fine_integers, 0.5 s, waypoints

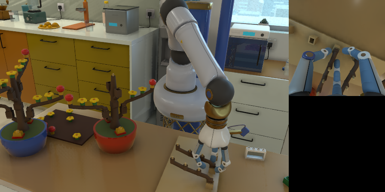R 509 232 48, -5 2 -100, 100 -4 -5, 33, tips 0 -24 147, 21 12 147, -21 12 146. Base. Camera 1198 289 585, -84 -35 -42, -39 92 1
50931,23160,4831,-22277,-21405,371,3286,0,-2436,14699,2132,1206,14671,-2100,1250,14634,0,0,0

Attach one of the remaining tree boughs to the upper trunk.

50812,23108,4777,-23680,-20000,394,1112,0,-1326,14530,917,504,14456,-948,563,14440,9,5,0
